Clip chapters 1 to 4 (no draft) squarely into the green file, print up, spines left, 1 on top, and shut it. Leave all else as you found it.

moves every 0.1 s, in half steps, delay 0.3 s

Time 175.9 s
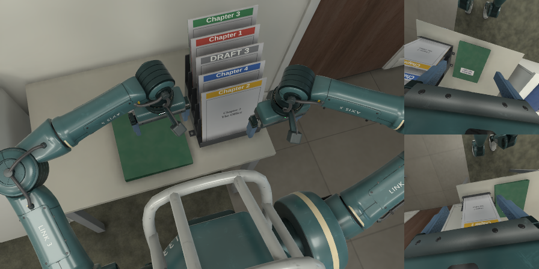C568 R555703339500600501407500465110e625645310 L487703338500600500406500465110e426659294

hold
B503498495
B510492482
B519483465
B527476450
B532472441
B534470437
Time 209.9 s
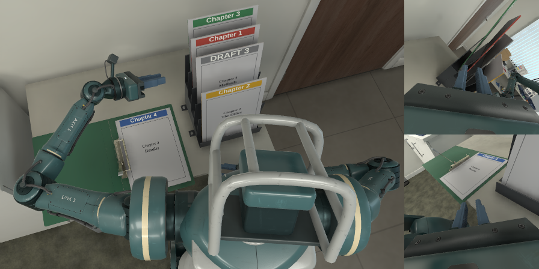C568 R527787335418550526531500595020e646743321 L483735395588524542548448429020e409726301

L546440540528510492500
L552470530512504496500
L556488522504502498500
L554498518
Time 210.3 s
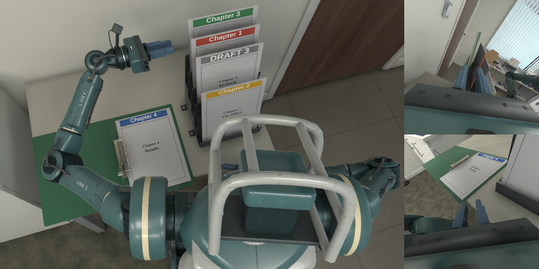C568 R527787335418550526531500595020e646743321 L490715406594505534534471410020e421733320

L542502512
L526500508
L512500504
hold
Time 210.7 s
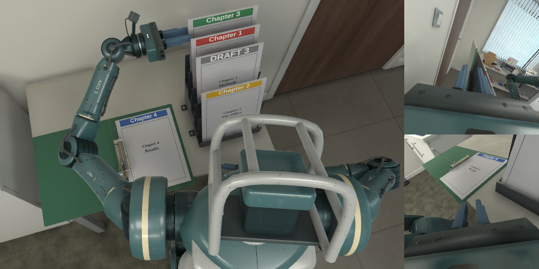C568 R527787335418550526531500595020e646743321 L503708413595499530529479407020e428734329

hold
L498500500500500500480
hold
L500500500
hold
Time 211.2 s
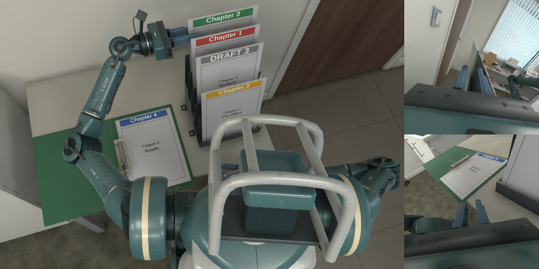C568 R527787335418550526531500595020e646743321 L507708414595499530529479407020e430734330

hold
hold
hold
hold
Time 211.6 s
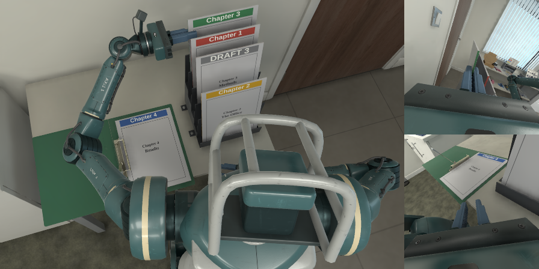C568 R527787335418550526531500595020e646743321 L507708414595499530529479407003e430734330

L492496494502500502500
L478490488504500502500
L450486480506500502500
L422482471508500500500
L396484465
L382490461
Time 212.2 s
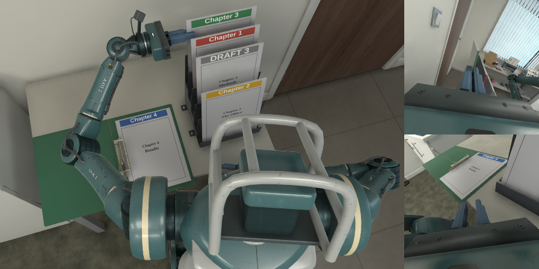C568 R527787335418550526531500595020e646743321 L504707413595500530529481406003e429733329

L374494461
L372494461
L376494461
L380498461498500498500
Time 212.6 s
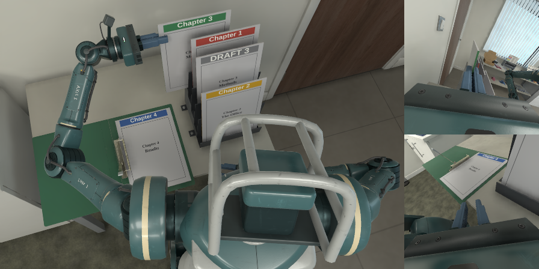C568 R527787335418550526531500595020e646743321 L483705405595499530530484406003e419731319

L410518461486500494500
L446540462472498492500e476486450
L480562460460498488500e478490444
L504580460452500488500e484496446
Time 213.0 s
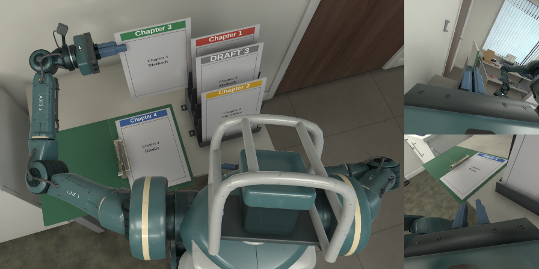C568 R527787335418550526531500595020e646743321 L455704396595500530530483406003e412726308

L512592466446500488500e488496456
L514598470446498490500
L512606472446496492500
L510608474446496494500
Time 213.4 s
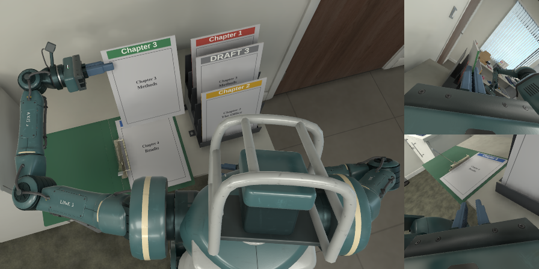C568 R527787335418550526531500595020e646743321 L449718388595501531528455415003e407724297

L510616478444496496500
L508620482444494496500
L504622484444492498500
L500620486446492500500
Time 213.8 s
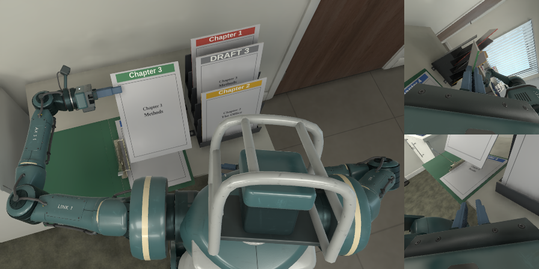C568 R527787335418550526531500595020e646743321 L452741381595508531526423442003e406724290

L498616488448490502500
L496610490452490502500
L496590494466492502500
L498564498480496500500
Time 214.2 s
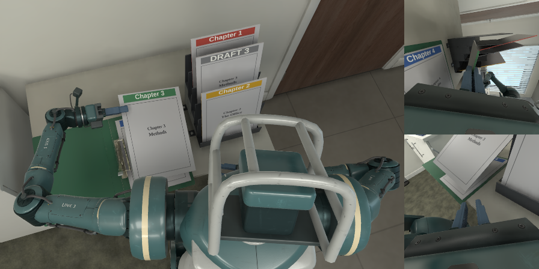C568 R527787335418550526531500595020e646743321 L453768378593520530527406480003e408730291

L500540498490498500500
L500520498
L500508500
hold
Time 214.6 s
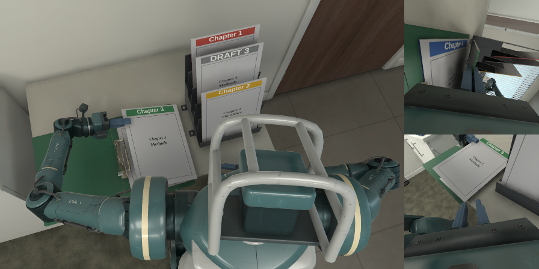C568 R527787335418550526531500595020e646743321 L452788377591529529528404508003e412737295

hold
hold
L500500500498500502537
L500500500498500504500
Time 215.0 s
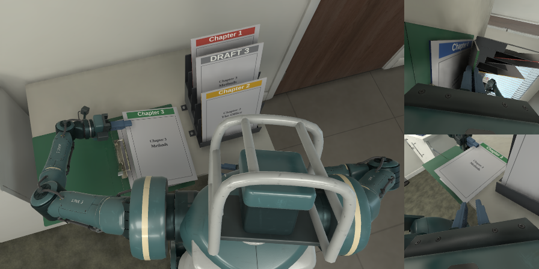C568 R527787335418550526531500595020e646743321 L452791377591529529528404509003e414739296

L500506500494500516500
L500512500490500530500
L498522498486500542500
L494528496486500546500
L484522496490498536500
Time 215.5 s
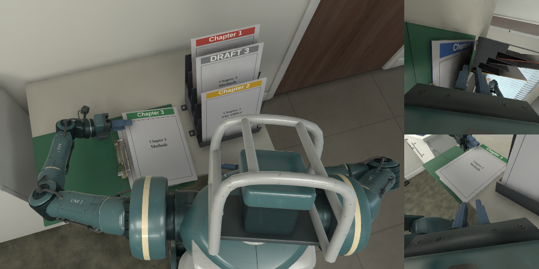C568 R527787335418550526531500595020e646743321 L452792377589535528533406511022e413737296

L478514494494498522500
L476500492496500510500
L478488494
L484482496
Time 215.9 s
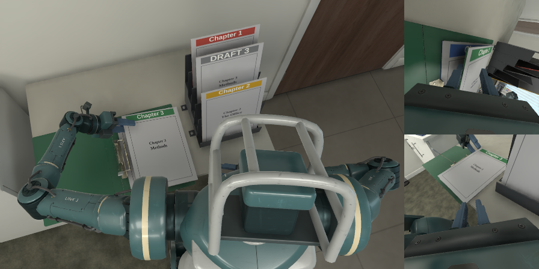C568 R527787335418550526531500595020e646743321 L451797376574562524559422520040e409729295

L492482498
L498488498
hold
L500500500
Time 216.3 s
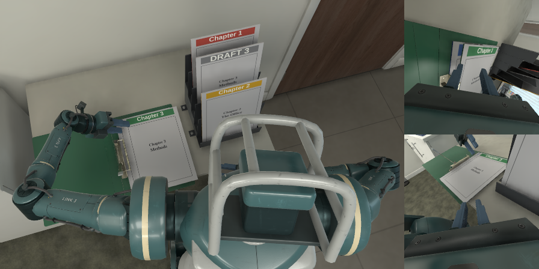C568 R527787335418550526531500595020e646743321 L446795375572566523563425521040e407726294

hold
L504500500500500502480
L520506496498500508500
L540512488496502516500
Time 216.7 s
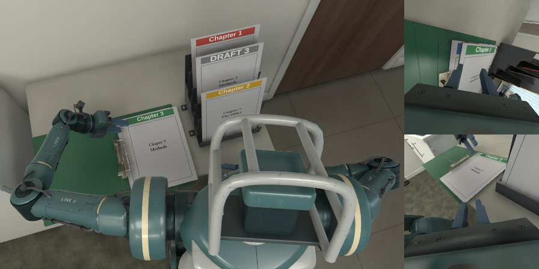C568 R527787335418550526531500595020e646743321 L446794375572566523563425521040e407725294

L570516473494502522500
L590516457494500524500
L580514453496500514500
L556514460498500504500
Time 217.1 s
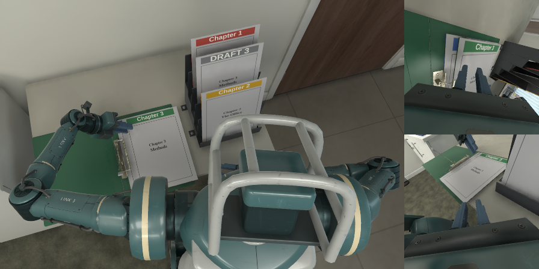C568 R527787335418550526531500595020e646743321 L453796373566573520569431522020e406724294

L528518478
L508520492
L498516498
L494512498
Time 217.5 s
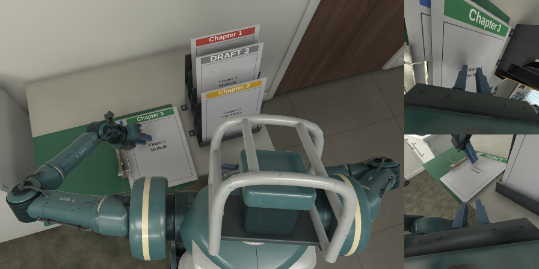C568 R527787335418550526531500595020e646743321 L468799363559579518575438524020e406722293

L484514496
L472512494
L466512492
L468510490
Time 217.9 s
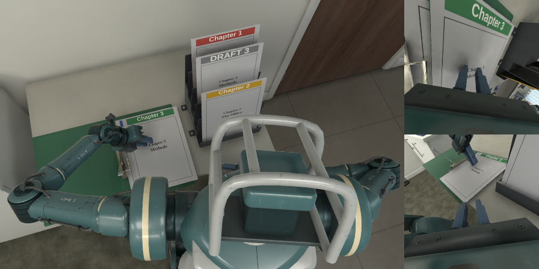C568 R527787335418550526531500595020e646743321 L468801363559578519575438523018e406724292

L476506492
L486500494
L492494496
L496492498
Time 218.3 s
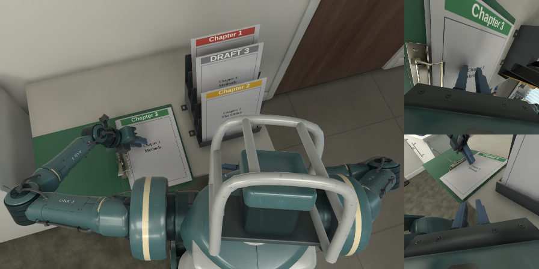C568 R527787335418550526531500595020e646743321 L463801362559578519575438523018e405722291

hold
hold
L500498500
hold
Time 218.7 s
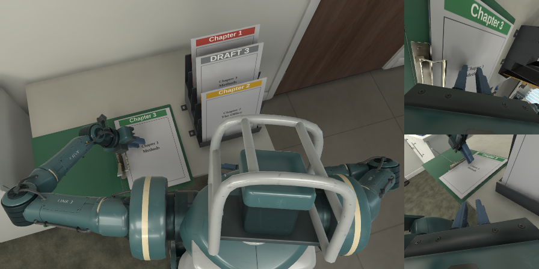C568 R527787335418550526531500595020e646743321 L461799361559579518575438524020e404720290

L500498500502502500500
L508490504508504498500
L518478506516506496500
L532460510530512492500
